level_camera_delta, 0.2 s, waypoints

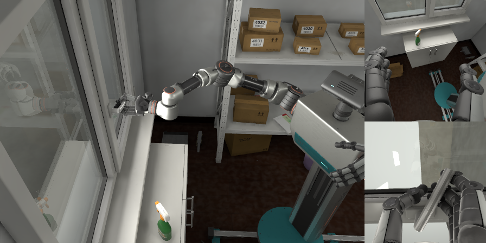R -283 957 1102, -98 0 20, 1 100 4, 5, tips 0 -4 139, 23 36 149, 0 18 146, -23 9 144. L 496 811 651, -74 61 28, 36 1 93, 126, tips 0 76 145, 23 -74 147, 0 -74 147, -23 -74 147. Camera 2341, 0 70 72, 100 0 0

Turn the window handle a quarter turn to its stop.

R507472505521501500495t500501500i500471494m500490497r500498499 L500499501
